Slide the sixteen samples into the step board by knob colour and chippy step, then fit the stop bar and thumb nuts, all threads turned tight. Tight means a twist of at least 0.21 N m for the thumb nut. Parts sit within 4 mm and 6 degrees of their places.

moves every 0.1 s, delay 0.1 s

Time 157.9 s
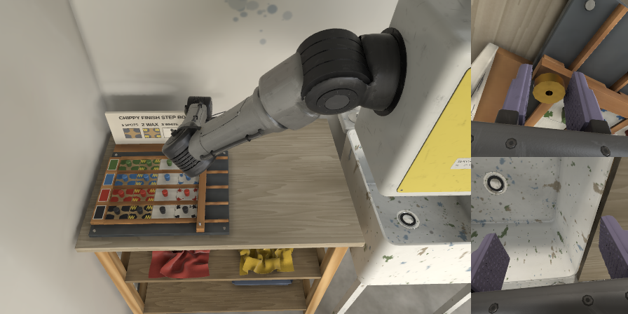C547 R640683409487599498404487474094e688662344 L472722460500600500535500406036e474644385

L500500500500532500500
L500500500500547500500e491489505
L499500500500553500500
L499499501500555500500
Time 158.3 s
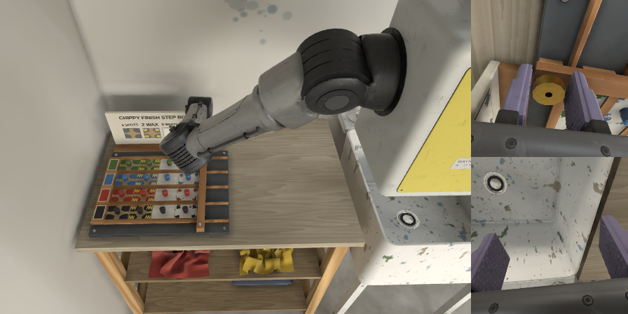C547 R640683409487599498404487474094e688662344 L472722460500600500493500400035e472641386

L500500500500555500500
L500500500500555500500
L500500501500555500500
L500500501500555500500
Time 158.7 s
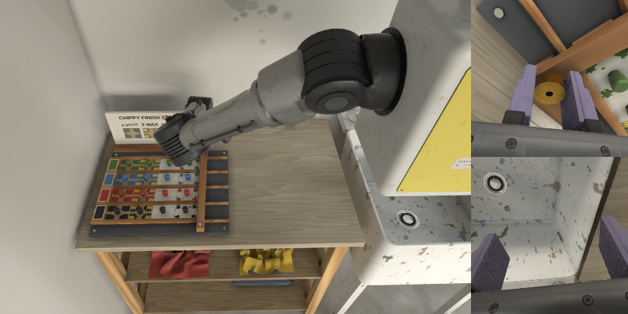C547 R639683409487599498404487474094e688662344 L472722460500600500422500438028e469638388

L500500501500555500500
L500500501500555500500
L501500501500555500500
L501500501500555500500
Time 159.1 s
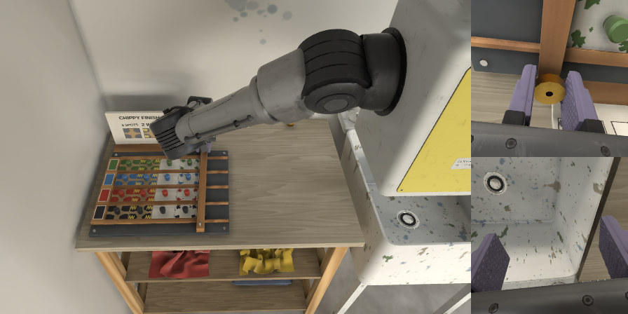C547 R640683409487599498404487474094e688662344 L472722460500600500401500516028e467634390

L501500501500556499500
L501500501500556499500e495491506
L501500501500555500500
L501499500500550500510
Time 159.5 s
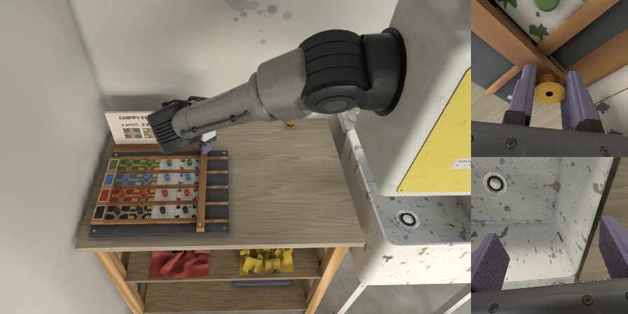C547 R639683409487599498404487474094e688662344 L472722460500600500446500584028e465631392

L501499500500535500506
L501499500500517500500
L502499500500502500500
L501500500500488500500
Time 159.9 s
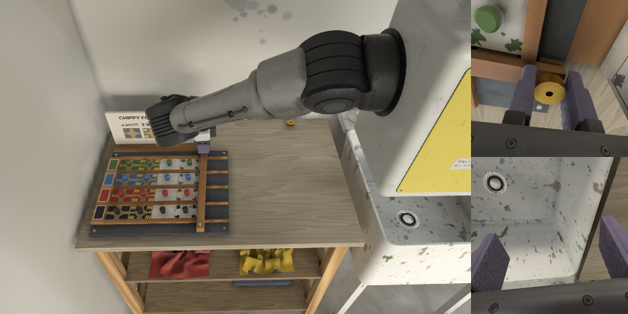C547 R639683409487599498404487474094e688662344 L472722460500600500496500600031e464630393

L499500500500469500500
L499500500500453500500
L500500499499446500500
L500501500500445500500
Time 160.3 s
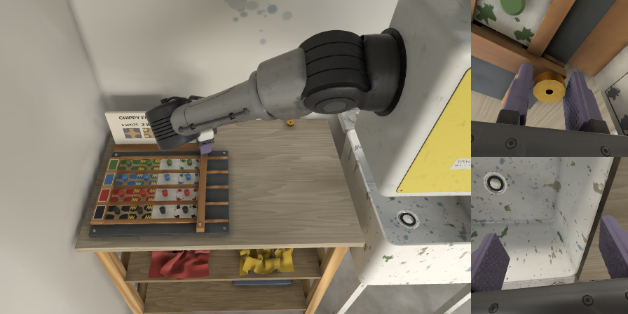C547 R640683409487599498404487474094e688662344 L472721460500600500455500589034e465631392

L500501500500445500500
L500500500500445500500
L500500500500444500500e503504497
L501500500500445500500
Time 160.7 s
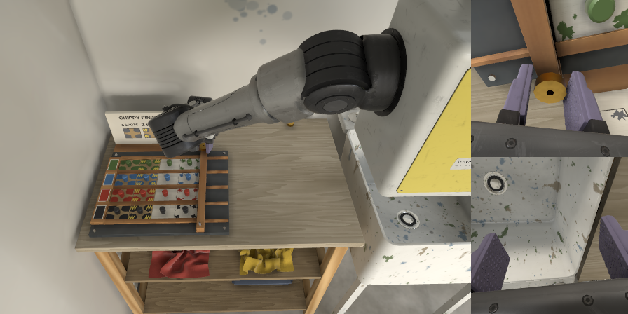C547 R640683409487599498404487474094e688662344 L472722460500600500404500527034e466634390

L500500500500445500500
L500500499500445500500
L500500500500445500500
L500500500500445500500
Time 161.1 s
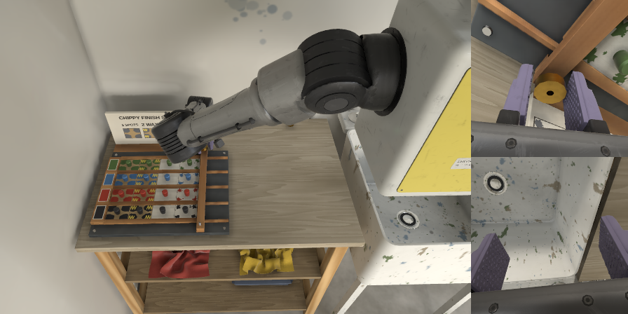C547 R640683409487599498404487474094e688662344 L472722460500600500415500447034e468637388

L500500500500445500500
L500500500500445500500e505507496
L500500500500445500500
L500500500500445500500
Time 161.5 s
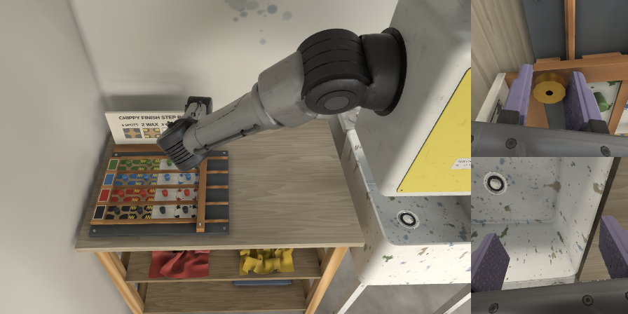C547 R640683409487599498404487474094e688662344 L472722460500600500483500402034e471641386

L500500500500445500500
L501500500500449500484
L500500500500465501500
L500500500500482501500
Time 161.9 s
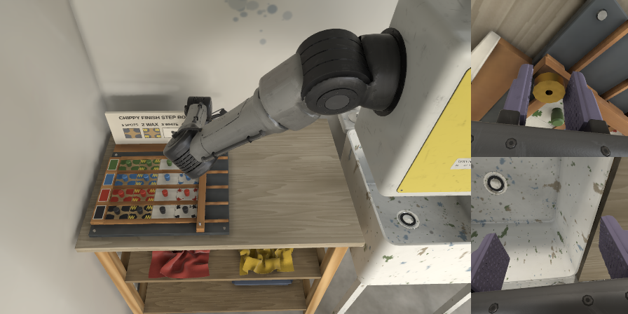C547 R640683409487599498404487474094e688662344 L472721460501600500559500420034e475645384

L500501500500493500500
hold
L500501500500500500500
hold
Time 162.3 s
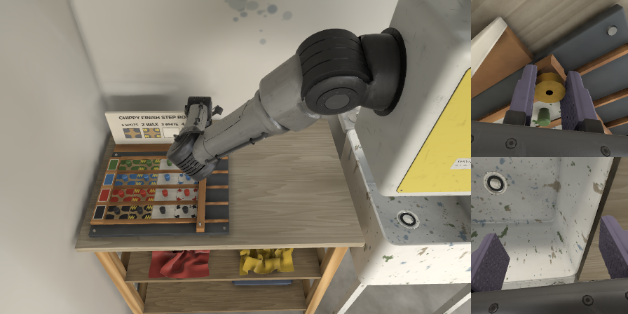C547 R640683409487599498404487474094e688662344 L472721460500600500572500431027e476646384

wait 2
L500501500500505500500
L500501500500513500500
L500500500500530500500
L500500500500547500500e489489504
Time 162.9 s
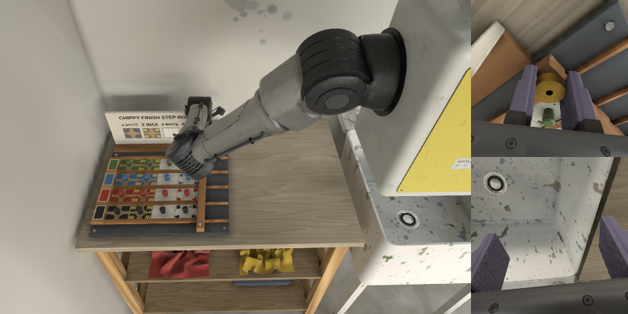C547 R640683409487599498404487474094e688662344 L472721460500600500561500421027e475646384

L500500500500554500500
L500500500500555500500
L500500500500555500500
L500500500500555500500
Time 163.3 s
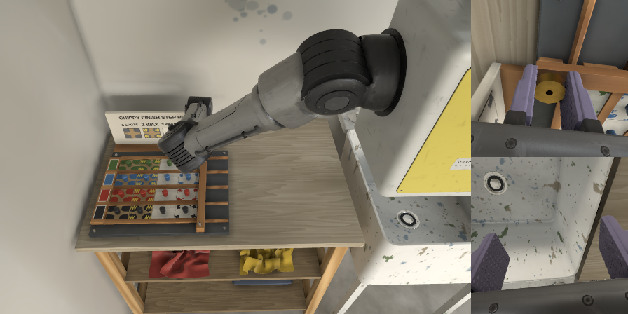C547 R640683409487599498404487474094e688662344 L472721460500600500486500401027e471641386

L500500500500555500500
L500500500500555500500
L500500500500555500500
L500500500500556500500e494489507
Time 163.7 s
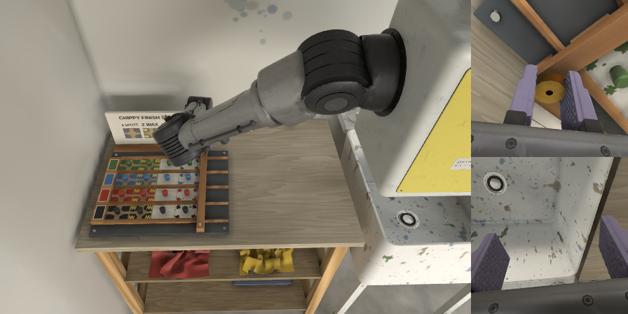C547 R640683409487599498404487474094e688662344 L472722460500600500417500444027e469638388

L500500501500556500500
L500500501500555500500
L501500501500555500500
L501500501500555500500
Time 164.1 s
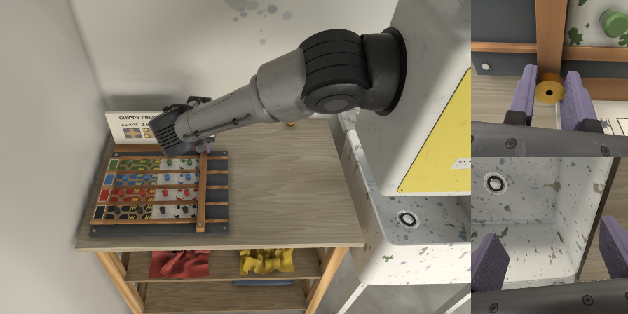C547 R640683409487599498404487474094e688662344 L472722460500600500403500524027e466634390

L501500500500555500500
L501500500500556500500
L501500500500556500500
L501500500500552500510
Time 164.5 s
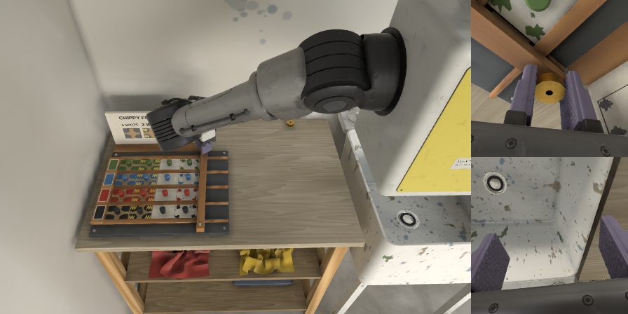C547 R639683409487599498404487474094e688662344 L472722460500600500452500588027e465631392

L501500500500537500507
L501500500500519500500
L501500500500503500500
L501500500500490500500
